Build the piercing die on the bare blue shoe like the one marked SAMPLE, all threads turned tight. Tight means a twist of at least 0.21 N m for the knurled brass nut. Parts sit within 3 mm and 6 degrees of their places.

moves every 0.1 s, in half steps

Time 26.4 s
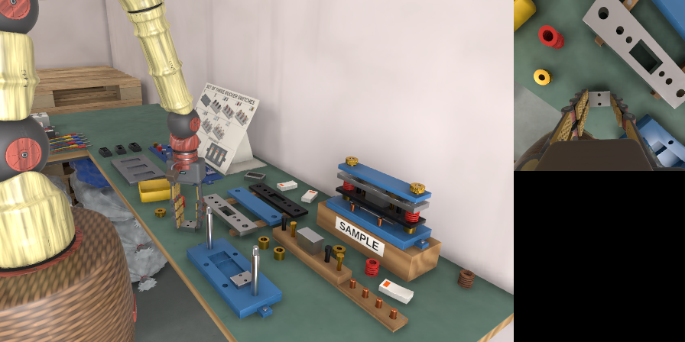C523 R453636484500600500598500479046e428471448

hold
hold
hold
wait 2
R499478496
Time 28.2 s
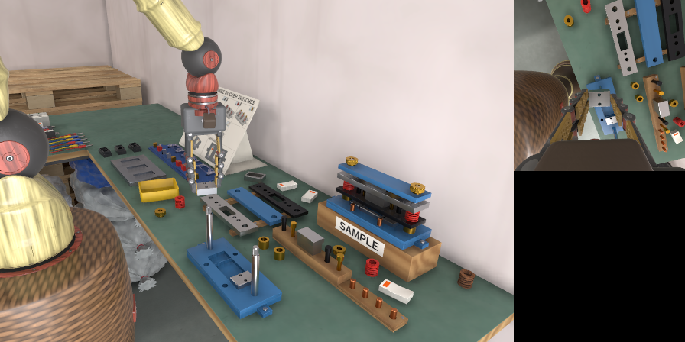C523 R470593456499600501593501536045e410451412

R543512421498456499500
R535548440498466499500
R524578460498476499500
R510598478
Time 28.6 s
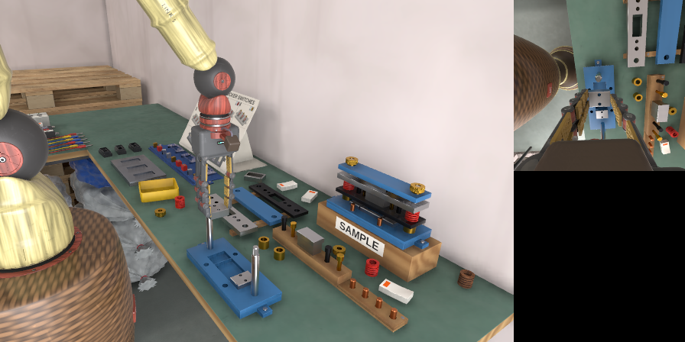C523 R477605445499600500584501555045e418453413

R504602491
R498594494
R497580497501498498500
R499556496
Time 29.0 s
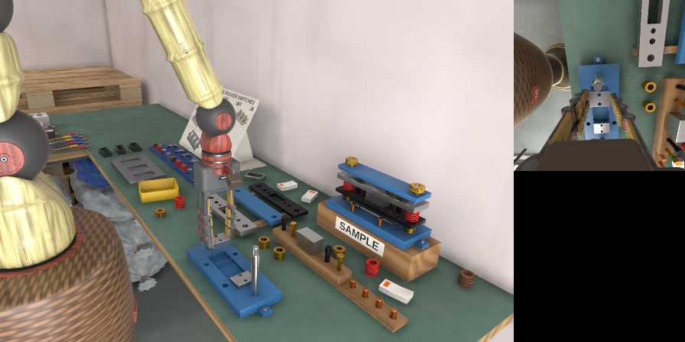C523 R477623445500600500583500556045e432461420

R499536496
R497516497
R498504499
hold
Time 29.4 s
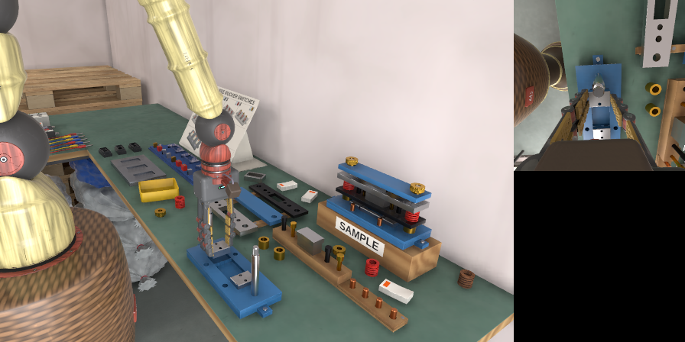C523 R477627445500600500583500556045e435464422

R499496498
hold
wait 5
R501498496
R502500493
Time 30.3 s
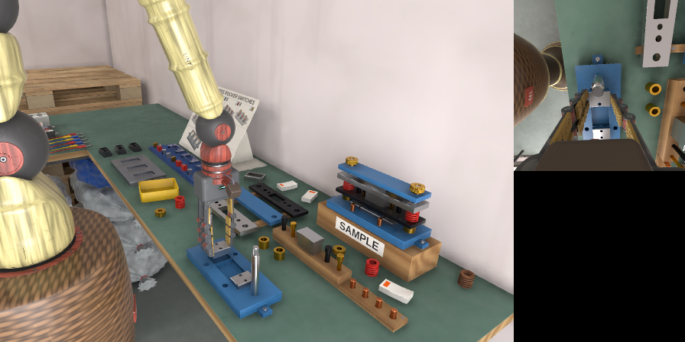C523 R477627445500600500583500556045e436464422

R501506496
R499510498
R498512501
R496510501
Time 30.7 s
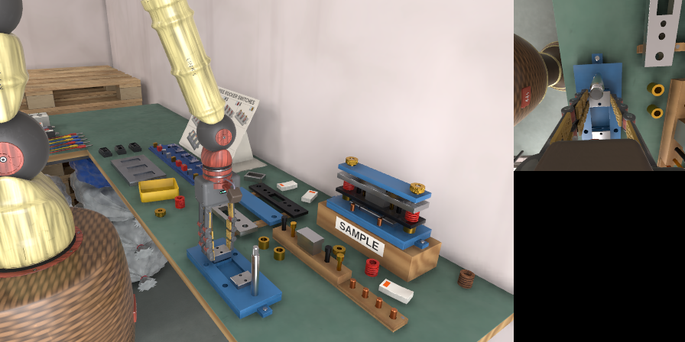C523 R478630445500600500583500556045e438466423

R496506499
R497506497
R497508497
R498510499
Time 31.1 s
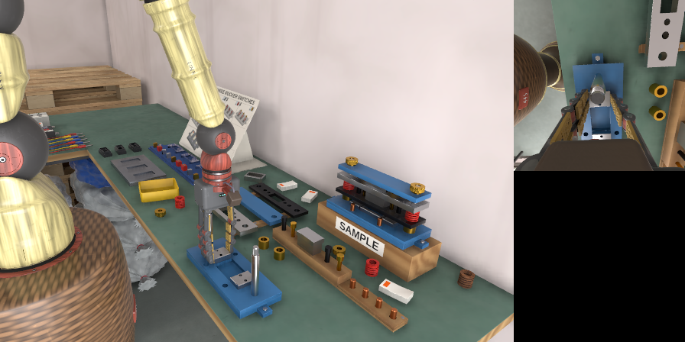C523 R477632444500600500583500556046e439467424

R499504498
hold
hold
R498498499500502500510
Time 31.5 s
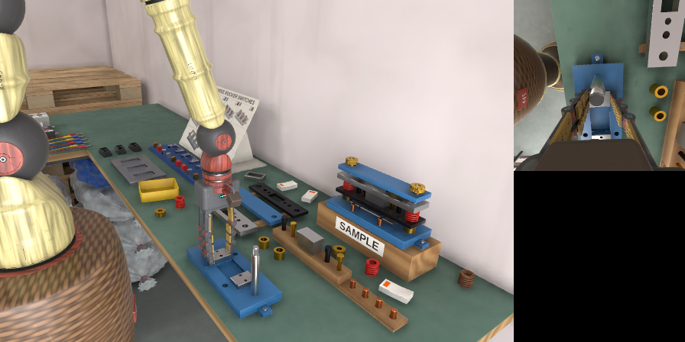C523 R477632445500600500583500556045e440467424

R498498499500502500508
hold
hold
hold
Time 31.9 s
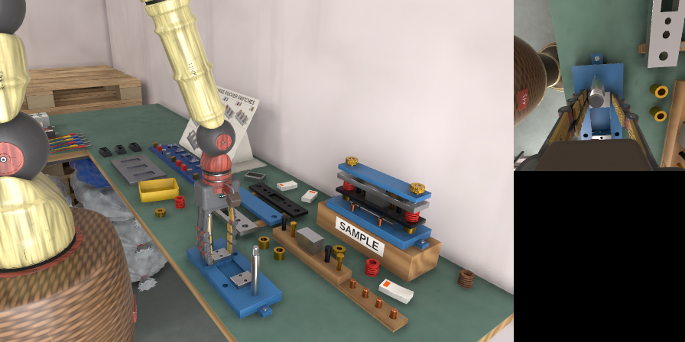C523 R477633445500600500583500555054e439467424

R499496496
hold
hold
hold
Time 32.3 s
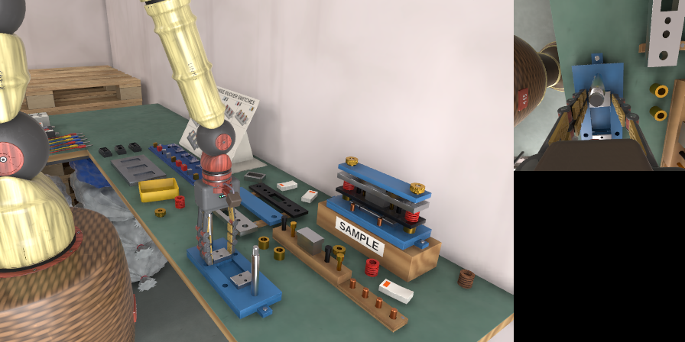C523 R477632445500600500583500555054e439467424

R499476498
R499452498
R499418498
R497398497
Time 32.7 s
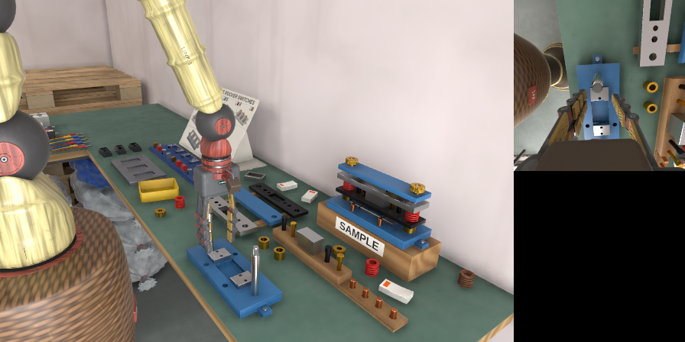C523 R477622445500600500583500555054e433462421

R498382501500498500500
R500382508501498502509
R505390530501496502500
R509408554499492502500
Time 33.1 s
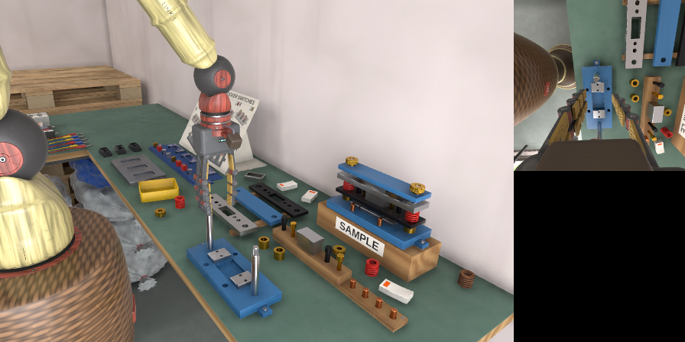C523 R478599448500600500582499557054e417453413

R514440583498488501500
R518472603500486500500
R519500613501484502500
R519514615501484502500
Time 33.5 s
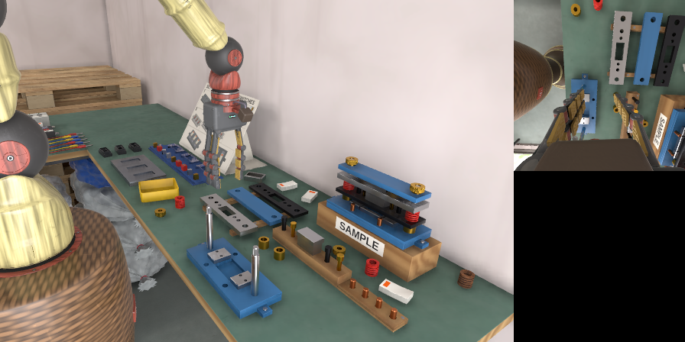C523 R481595469500600499576501565063e420454420

R519522613502484501500
R517522614504484499500
R516522612504482499500
R517522614502482499500
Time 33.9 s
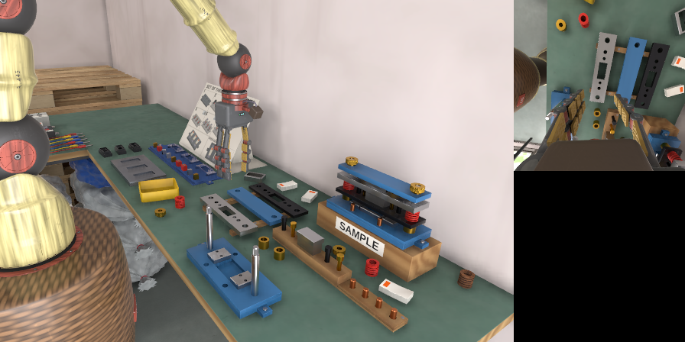C523 R485600492500600499568501573063e429460434

R519524613502484499500
R519524615502484499500
R519524613504484499500
R519522613504484499500
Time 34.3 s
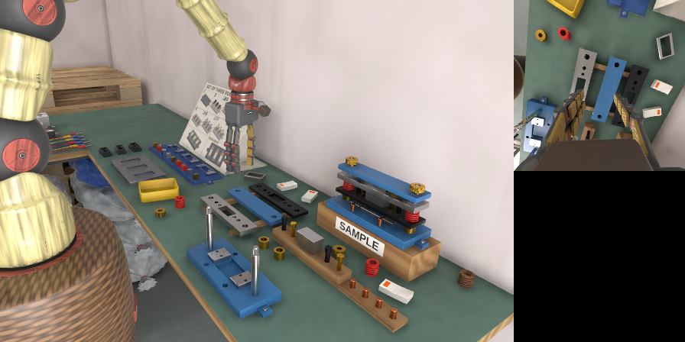C523 R489605516500600499560501580063e436469450

R516522612502484499500
R517522614502484499500
R517526614502484499500
R519526613504484499500
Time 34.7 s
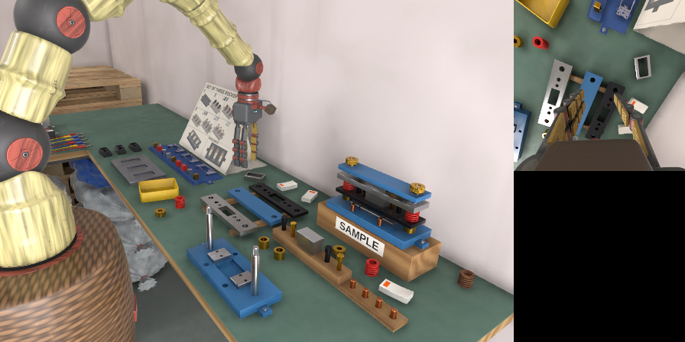C523 R493610539500600498550502586063e441481465

R518528611504484499500
R517530610504484499500
R517536608502484499500
R516542604502484499500
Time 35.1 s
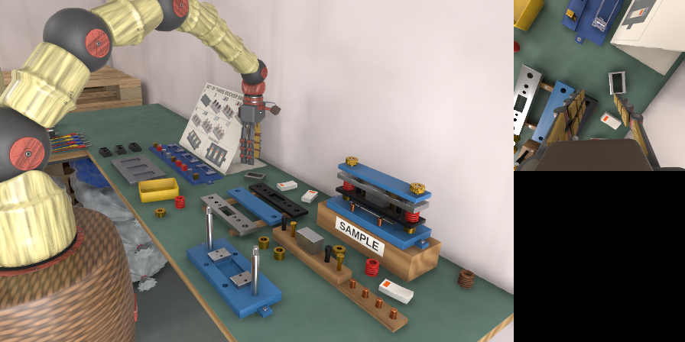C523 R496617562499600498540502591063e446498480

R515552587504486499500
R511554568504490499500
R504548536
R500536515
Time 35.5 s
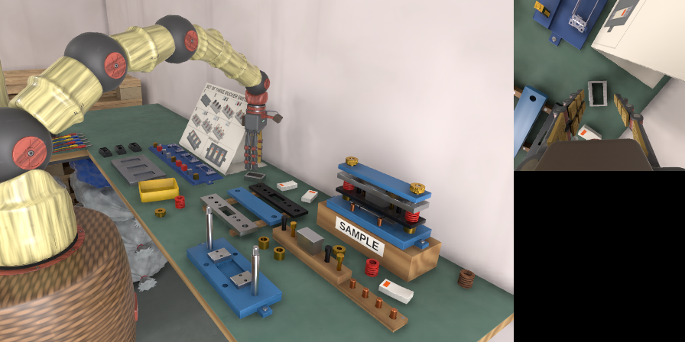C523 R498628574499600499535501594063e449517490

R498518501
R499504496
hold
hold
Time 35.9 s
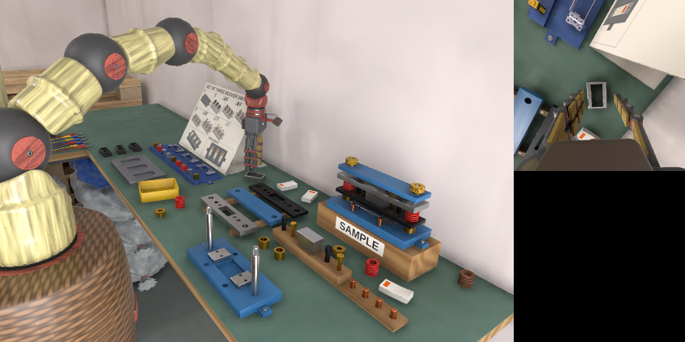C523 R498629574500600500535500594063e449518490

hold
R499510490
R498522486
R498530486500502500500
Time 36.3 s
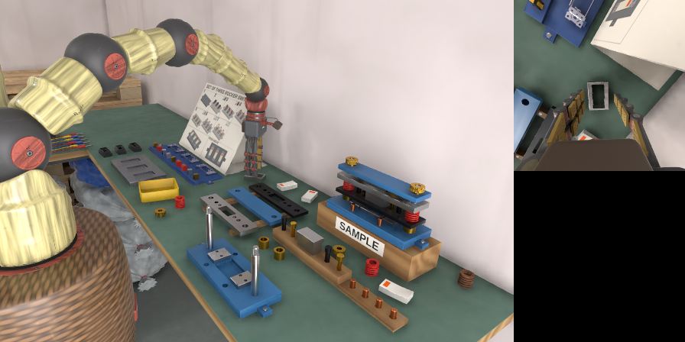C523 R498633573500600500535500594063e449519490

R498524492
R499514496
hold
hold
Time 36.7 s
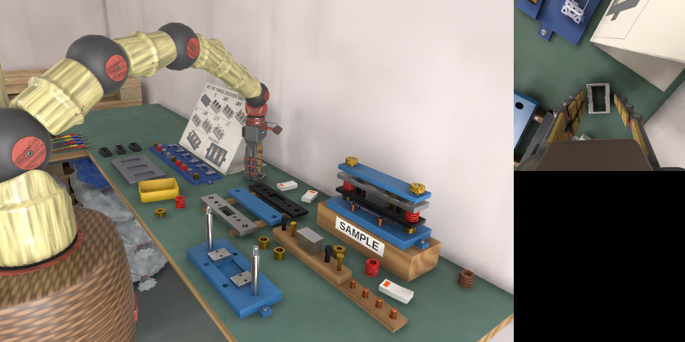C523 R499636573500600500536500593063e449521490

R497494497500500500472
hold
hold
R499496496
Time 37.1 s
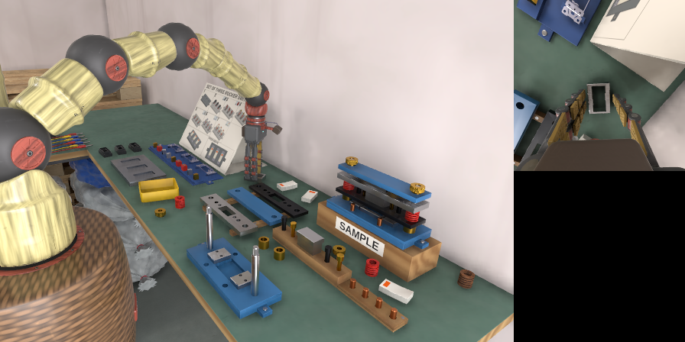C523 R498636573500600499536501593054e449521490

hold
hold
hold
hold
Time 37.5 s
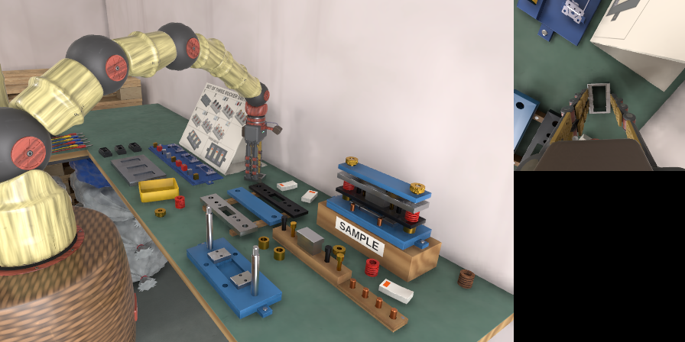C523 R498636573500600499536501593046e449521490

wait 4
R496494495
hold
hold
hold
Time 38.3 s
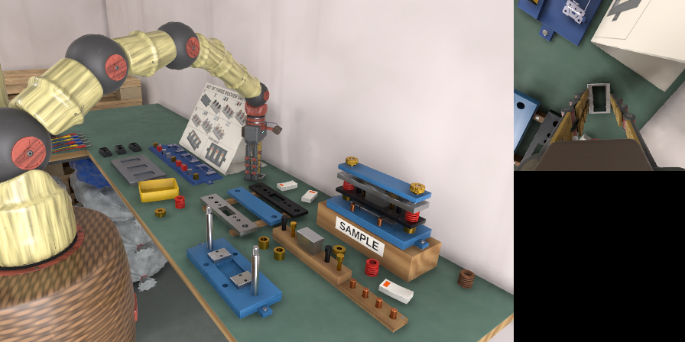C523 R498636573500600499536501593045e449521490

R498472494
R499448488
R497420468502504499500
R491412440500508500500
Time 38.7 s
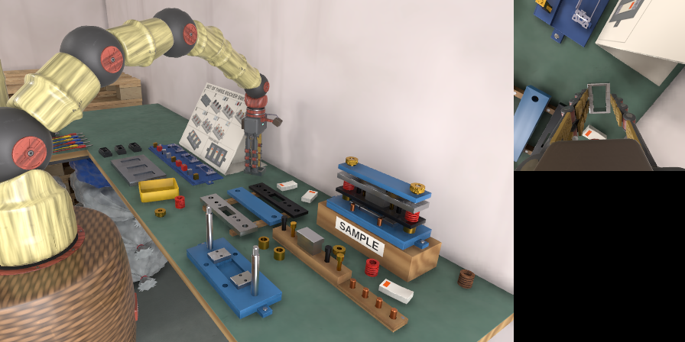C523 R498626569500600500537500593045e448513487

R488414416500510500500
R488426401498512501500
R487442391498514501500
R488452387498514501500
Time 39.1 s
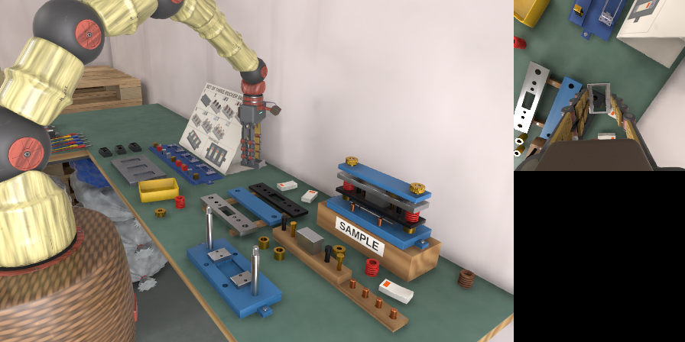C523 R496613549501600501546499589045e445492474

R487460385498514501500
R486466381498514501500
R486468381498514501500
R486470379498514501500
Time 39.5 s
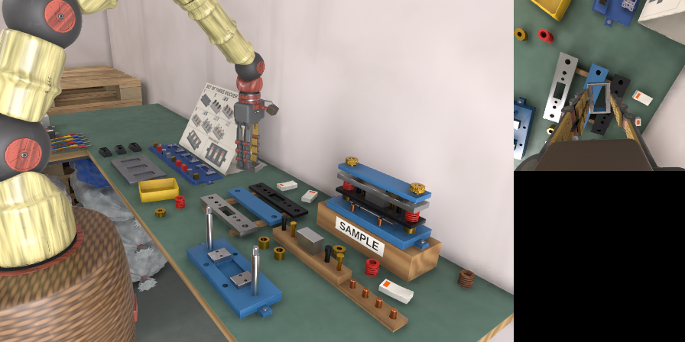C523 R494606526501600501554499584045e440477459

R486470381498516501500
R486472379499516502500
R488470381499516502500
R488470381498514501500
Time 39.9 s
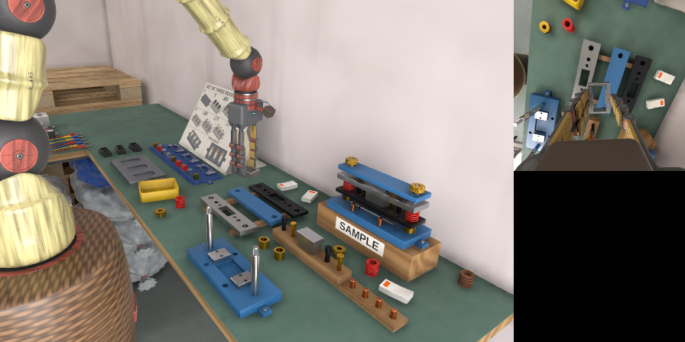C523 R491601502500600501563499578045e435466443

R488470381496514501500
R486472379496514501500
R486472381498514501500
R488470381498514501500
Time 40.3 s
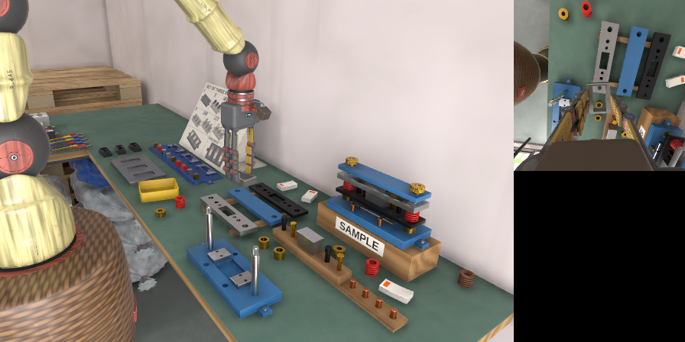C523 R489596478500600501570499571045e428458428

R487474379498516501500
R487482379498516501500
R487496379498516501500
R488512381498514501500
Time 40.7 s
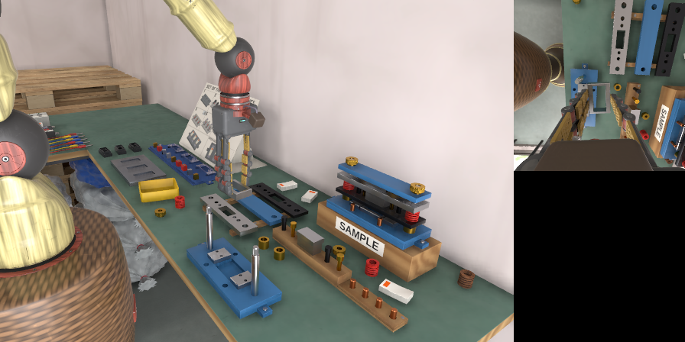C523 R486594454500600501578499563045e420454416

R488538389496514499500
R490562403496512499500
R493586425498510501500
R494600445498506501500
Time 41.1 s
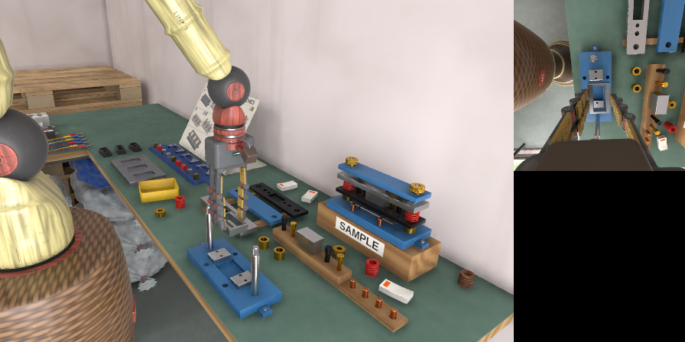C523 R485608437499600501583500556045e423456412

R496602466e580540523
R499590482499502498500e576540524
R500566492e560534520
R499544496
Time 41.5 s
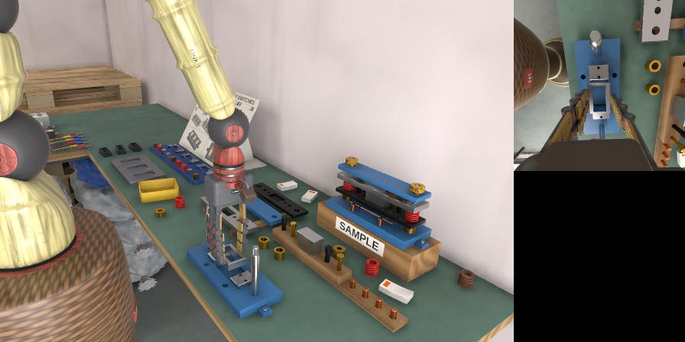C523 R485625433500600500583500555045e437463416

R499520496
hold
R499496498
hold
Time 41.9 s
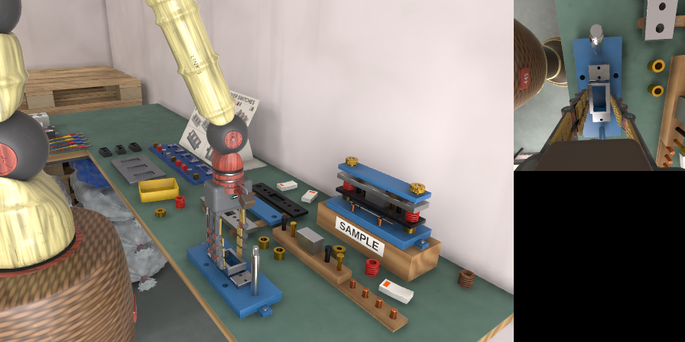C523 R484627433500600500583500555045e439464416

hold
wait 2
R499496498
R499498498
hold
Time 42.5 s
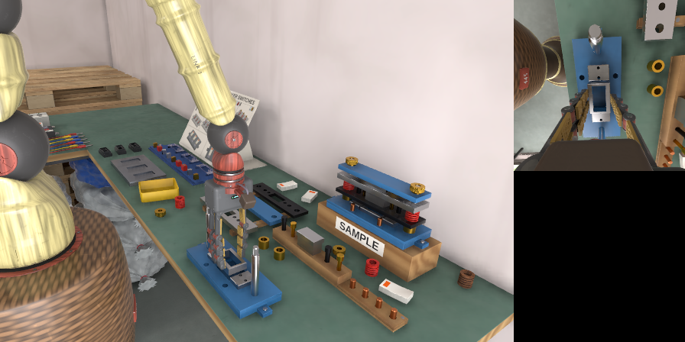C523 R485627433500600500583500555045e439465416

hold
hold
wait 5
R499500498
R501504498500498500500
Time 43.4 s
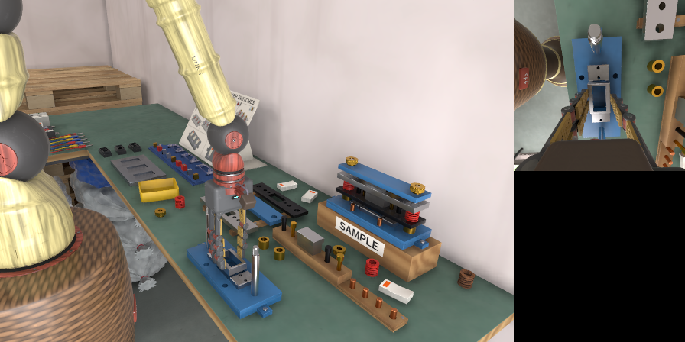C523 R485628434500600500583500555045e440465417

R501506496
R499506496
R496506499
R496508501
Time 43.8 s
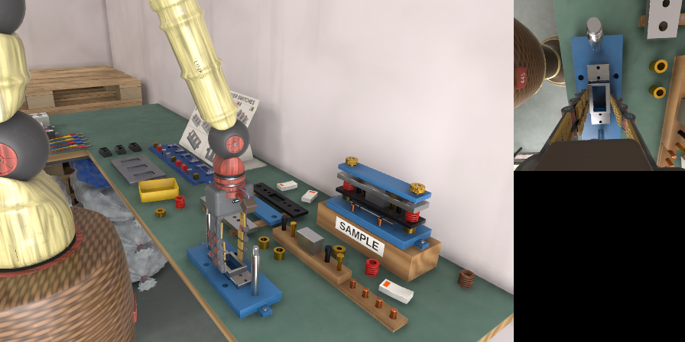C523 R485630433500600500583500556045e441466417

R498508501
R499508498
R498510499
R498510499
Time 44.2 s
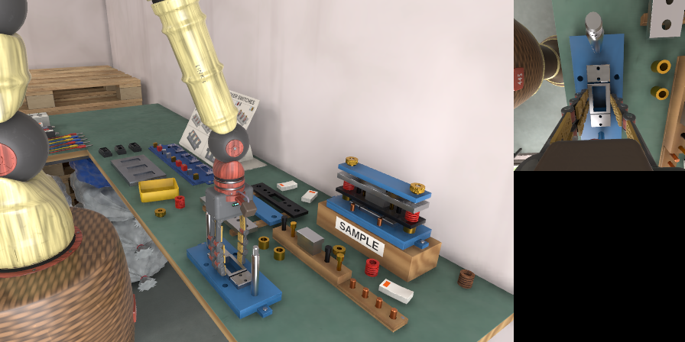C523 R485632433500600500583500556046e443468418

hold
R498500499
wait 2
R498500499500500500510
R498498499500500500508
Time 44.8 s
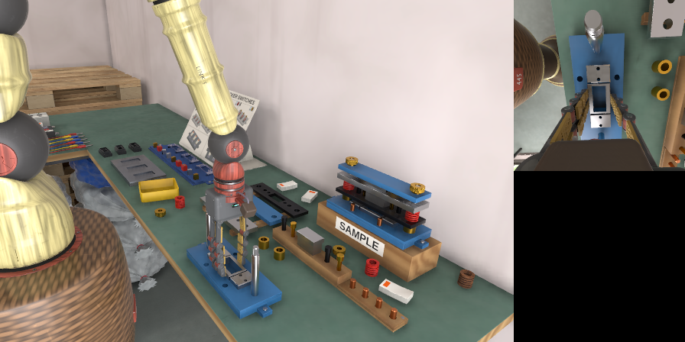C523 R485632434500600500583500556046e443468418

hold
hold
R499496498
hold
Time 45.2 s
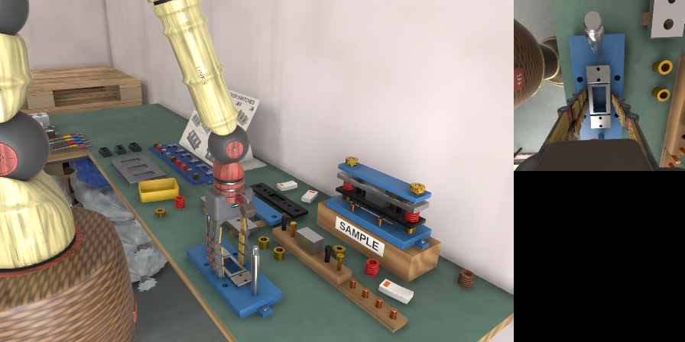C523 R485632434500600500583500556054e443468418

hold
hold
hold
R499476498
R501450498500500500475
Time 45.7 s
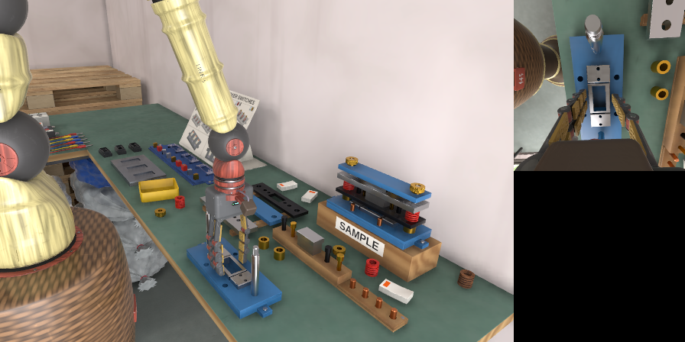C523 R485630434500600500583500556054e443467418

R507416496
R515398494500498500500
R533388492500496500500
R553394489501494502500
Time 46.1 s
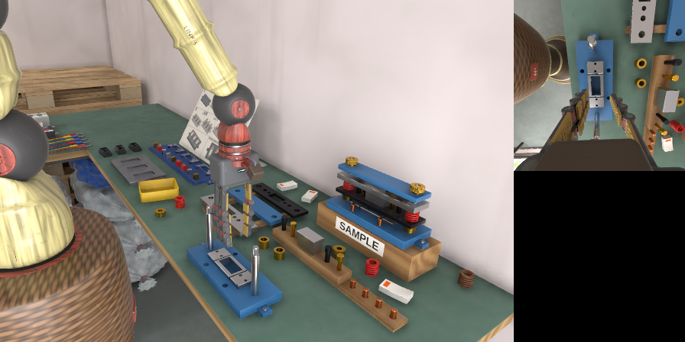C523 R489610433501600500582500558041e430458413

R579414485501492502500
R599436482501490502500
R611466480498488501500
R617488478498486501500
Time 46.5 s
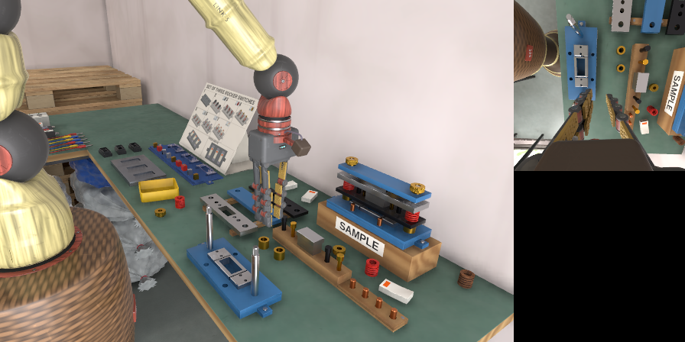C523 R510599430499600500577501564029e434457411

R617508478500486500500
R617518478501488498500
R612530478499488498500
R608540479499488498500
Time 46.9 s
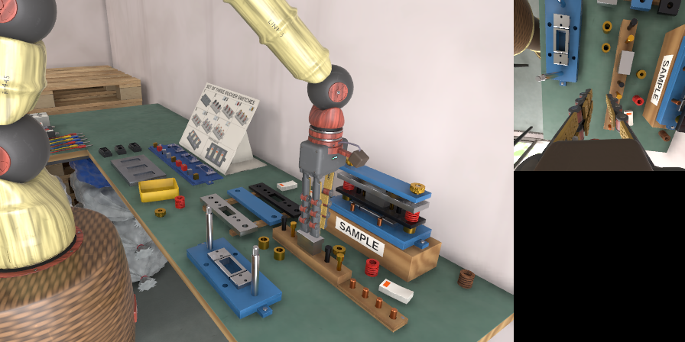C523 R533604426499600500571501570029e452465411

R603552482499488498500
R593566483501490496500
R569576488501492496500
R545576491
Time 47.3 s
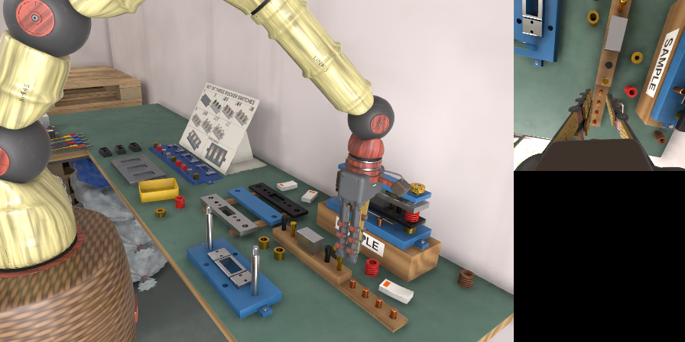C523 R551618424499600500566501575029e470479411

R522562496499498498500
R506542498
R498520501
hold
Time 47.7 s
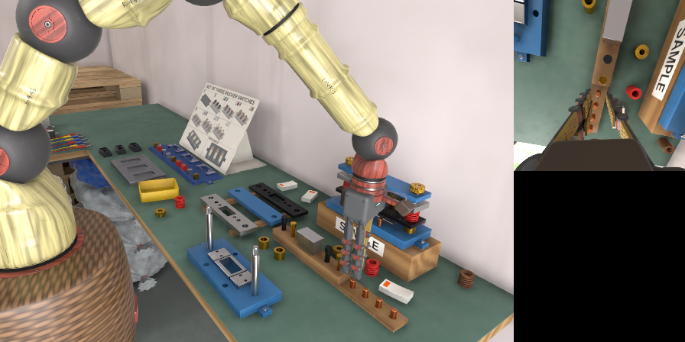C523 R553626423499600500566501575029e475485412

hold
R498498499
hold
hold
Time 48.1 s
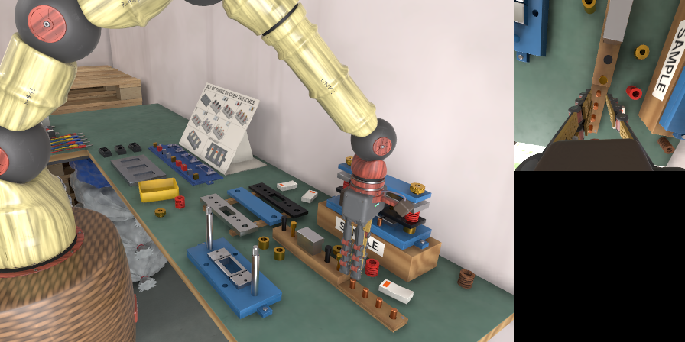C523 R553626423499600500566500575029e475485412

hold
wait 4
R499512498
R499528496
R498534494
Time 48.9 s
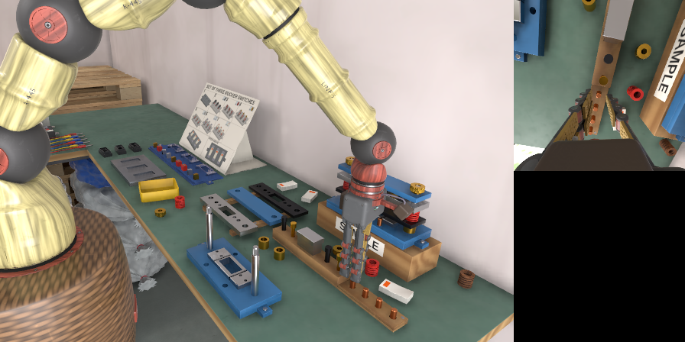C523 R553629423499600500566501575029e477487412

R499526496499500498500
R498514499
hold
hold
